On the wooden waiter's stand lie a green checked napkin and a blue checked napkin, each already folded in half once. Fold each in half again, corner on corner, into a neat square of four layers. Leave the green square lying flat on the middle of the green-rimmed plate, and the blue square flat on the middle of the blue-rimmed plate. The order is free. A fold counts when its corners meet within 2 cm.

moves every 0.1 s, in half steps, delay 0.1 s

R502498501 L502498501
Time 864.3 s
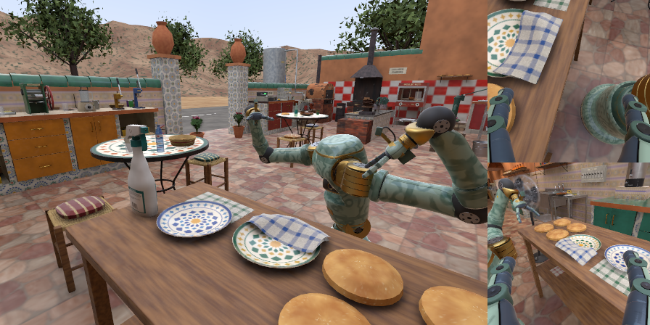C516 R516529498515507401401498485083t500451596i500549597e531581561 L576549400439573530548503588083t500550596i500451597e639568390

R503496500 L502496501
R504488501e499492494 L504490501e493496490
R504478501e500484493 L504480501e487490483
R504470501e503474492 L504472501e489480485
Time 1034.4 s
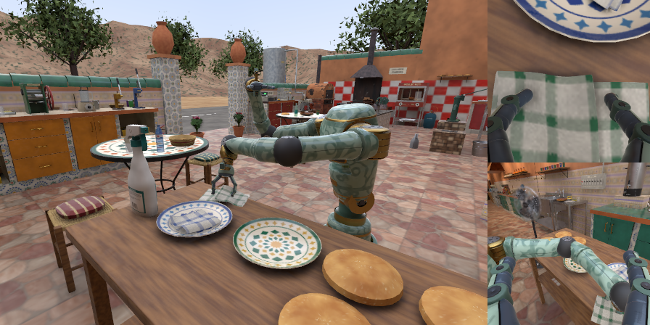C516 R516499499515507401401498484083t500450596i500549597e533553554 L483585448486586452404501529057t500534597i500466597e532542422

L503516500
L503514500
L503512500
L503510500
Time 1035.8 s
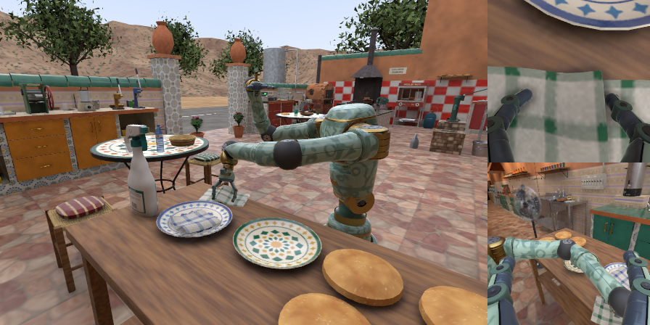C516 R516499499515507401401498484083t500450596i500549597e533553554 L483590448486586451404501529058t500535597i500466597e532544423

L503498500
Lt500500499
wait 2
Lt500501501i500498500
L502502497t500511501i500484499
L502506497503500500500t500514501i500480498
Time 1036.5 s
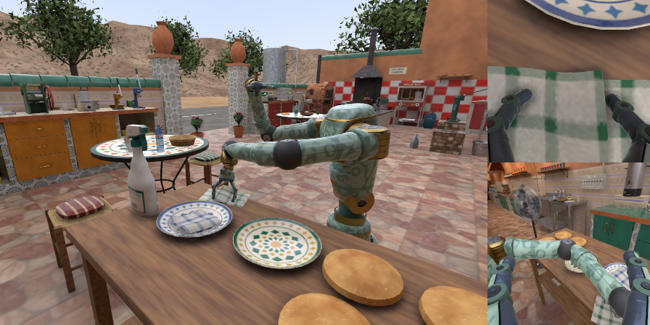C516 R516499498515507401401498484083t500450596i500549597e533553554 L483590448486586451404501529059t500535596i500466597e532544423

Li500480496
L500506500500500500500t500508498i500488495
L497504500t500504498i500500499
L497504500t500503499i500505502
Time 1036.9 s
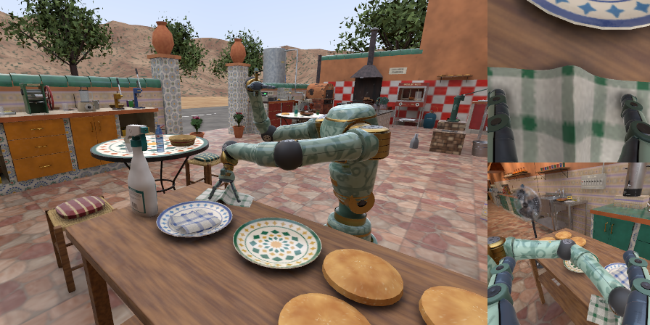C516 R516499498515507401401498484083t500450596i500549597e533553554 L483590448486587452404500528083t500550596i500445595e532545423

L498502499i500505502
L498502499t500500501i500505501
L497502500i500506501
L497502500t500497501i500506500
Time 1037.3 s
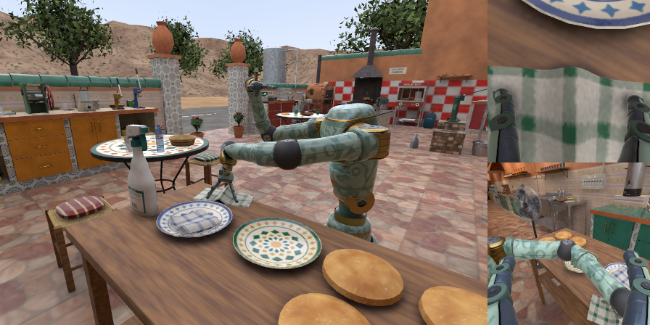C516 R516499499515507401401498484083t500450596i500549597e533553554 L482590448486587452404500528083t500553595i500448596e532545424

L497502500i500507499
L498504499t500497500i500505499
hold
L501502498t500498500
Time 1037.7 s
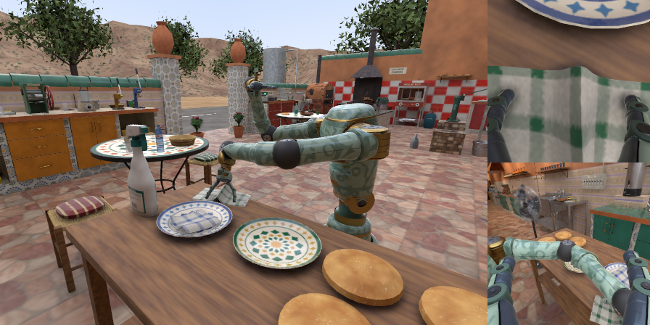C516 R516499499515507401401498484083t500450596i500549597e533553554 L481590448486587452404500528083t500551596i500453595e532545425

Lt500497501i500501501
Li500501502
Li500500502
Lt500498502i500500502
Lt500498502
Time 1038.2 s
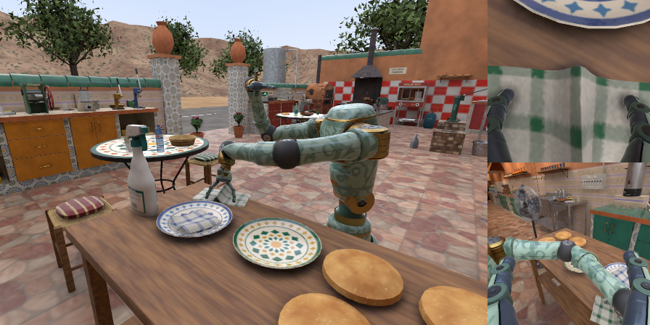C516 R516499499515507401401498484083t500450596i500549597e533553554 L480590448486587452404500529083t500550595i500452596e532545425

hold
L504500498t500498501
L504494498
L504488498t500493500i500509500
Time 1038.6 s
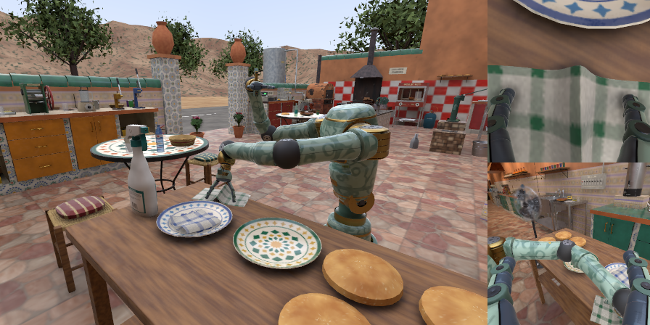C516 R516499499515507401401498484083t500450596i500549597e533553554 L480590448486587452404500529083t500550597i500452597e532545425

L503482500t500488500i500511500
L502482501t500490499i500510499
L502486504499498502500t500491499i500509499
L504490505t500494499i500510499
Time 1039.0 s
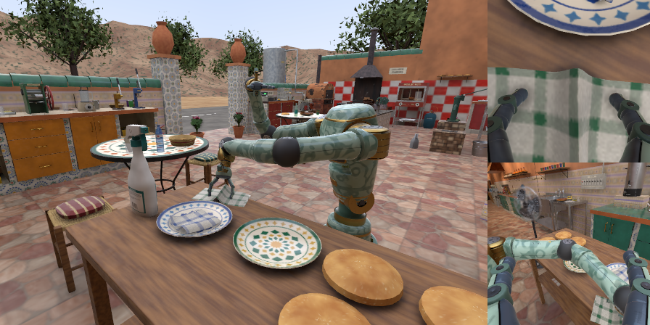C516 R516499498515507401401498484083t500450596i500549597e533553554 L480587449486587452404500528064t500538597i500463597e531543425

L504492508500498500500t500495500i500512500
L504494508500498500500t500495500i500512500
L504498508499498502500t500494500i500505500
L504498508t500493500i500505500
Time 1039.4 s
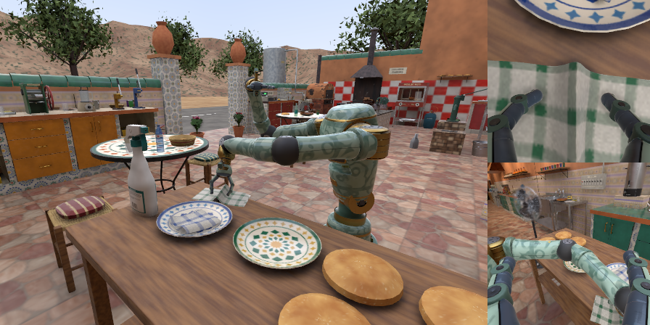C516 R516499499515507401401498484083t500450596i500549597e533553554 L481585450487586451404500527045t500531597i500475597e531542426

L504498508500498500500t500492500i500503500
L503498507t500503500
L503500507t500496499i500512497
L504500505499500502500t500498500i500502500
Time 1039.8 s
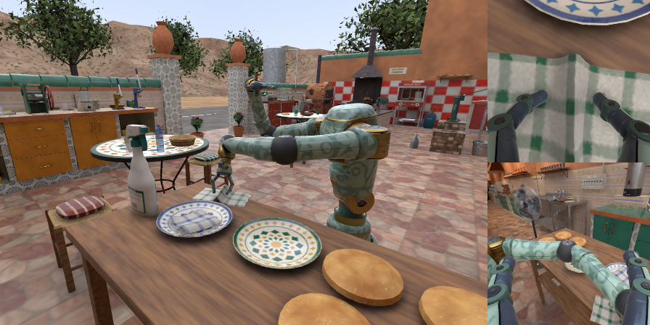C516 R516499499515507401401498484083t500450596i500549597e533553554 L481585452487586451403500526037t500526597i500479597e531542428

L505500503499498502500t500491499i500508499
L503500502t500497500i500495501
hold
L503500500
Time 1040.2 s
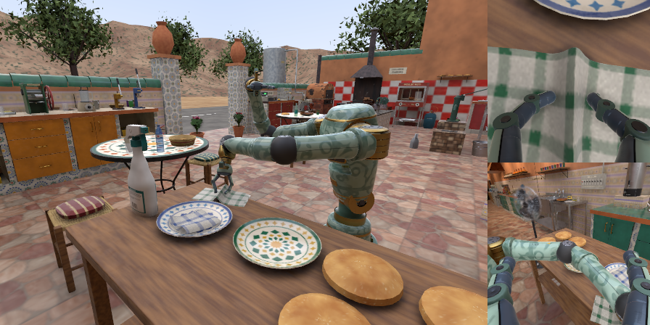C516 R516499499515507401401498484083t500450596i500549597e533553554 L481586453487586450403500525026t500520596i500483596e531543429

hold
L504500498
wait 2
L503500500
L503502500t500496500i500504500
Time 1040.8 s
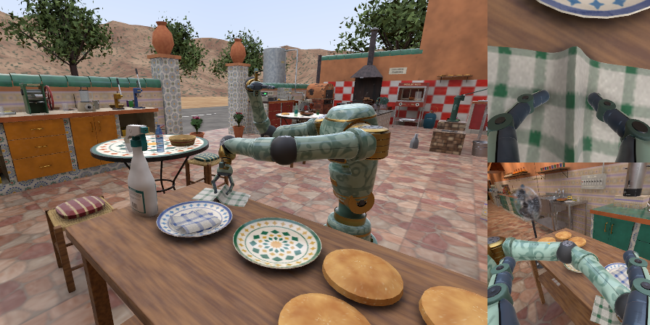C516 R516499499515507401401498484083t500450596i500549597e533553554 L481586453487586450403500525030t500521596i500479596e531543429

L503504500
L502504497t500496500i500504500
L502506497t500496500i500504500
L503506500t500496500i500504500
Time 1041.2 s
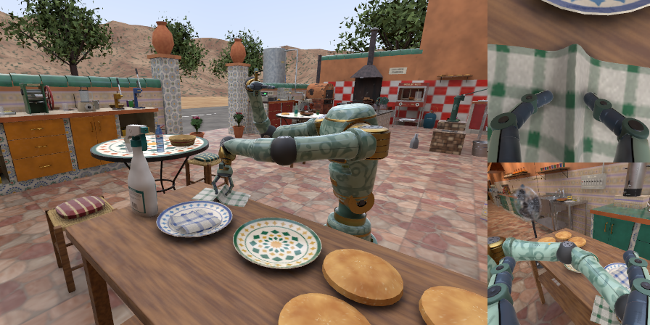C516 R516499499515507401401498484083t500450596i500549597e533553554 L481587453487586450403500525023t500517596i500483596e531543429

L503504500t500496500i500504500
Lt500496500i500504500
L502502497t500496500i500504500
Lt500496500i500504500
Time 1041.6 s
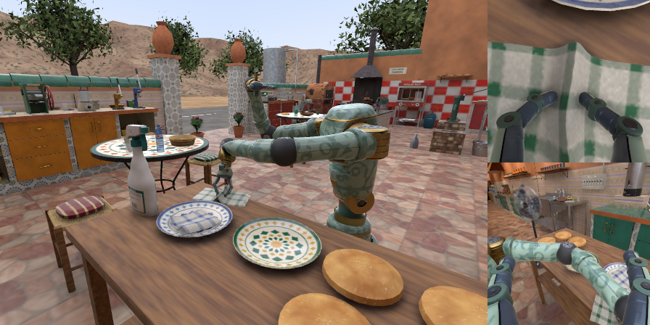C516 R516499499515507401401498484083t500450596i500549597e533553554 L481588454487586450403500525015t500512596i500487596e531544430

L503500500t500495500i500505500
hold
Lt500494500i500506500
Lt500494500i500506500
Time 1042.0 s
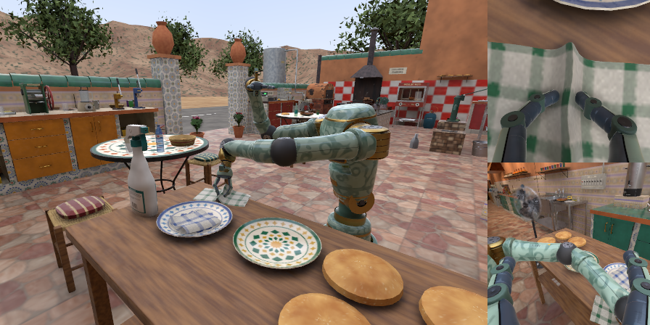C516 R516499499515507401401498484083t500450596i500549597e533553554 L481588454487586450403499525010t500509597i500488597e531544430

Lt500494499i500507499
L504500498t500493499i500507499
Lt500492499i500508499
Lt500496498i500505498
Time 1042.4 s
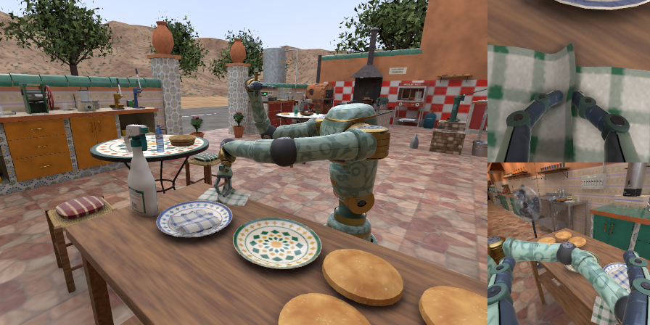C516 R516499499515507401401498484083t500450596i500549597e533553554 L481589454487586450403500525004t500506598i500491598e531544430

Lt500490495i500514494
Lt500485491i500521489
Lt500483491i500524487
hold
hold
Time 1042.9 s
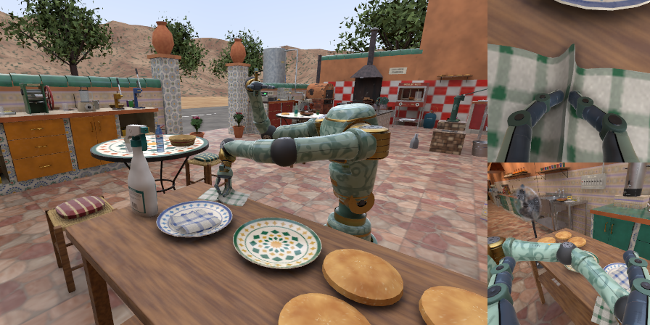C516 R516499499515507401401498484083t500450596i500549597e533553554 L481588453487586450403500525001t500504597i500492598e531544430

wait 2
L501496498
L501490498
L501484498
L502478497
L503472495
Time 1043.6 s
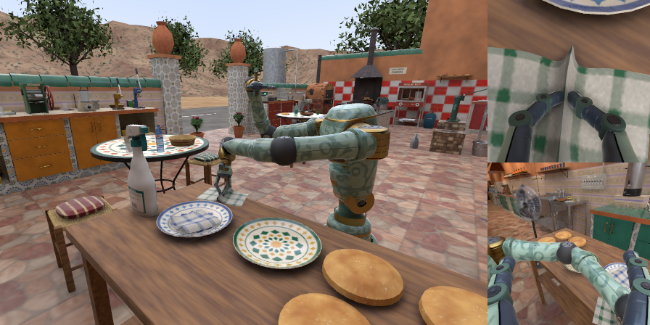C516 R516499499515507401401498484083t500450596i500549597e533553554 L481587453487586450403500525000t500504597i500492598e531543430

L503470495
L502472494
L502474494
L502476494e500482500
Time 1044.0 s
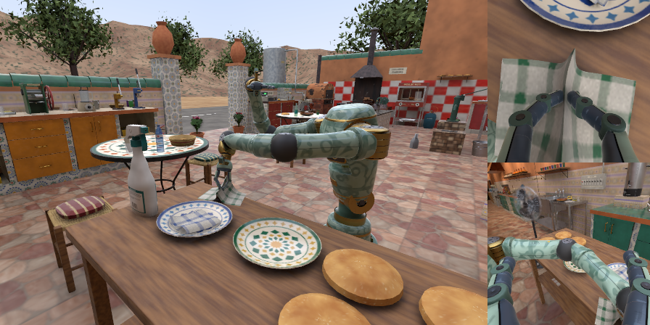C516 R516499499515507401401498484083t500450596i500549597e533553554 L481581453487586450403500525000t500504597i500492598e531540429

L502482494e502476501
L502490497e500490503
Le499502504
hold
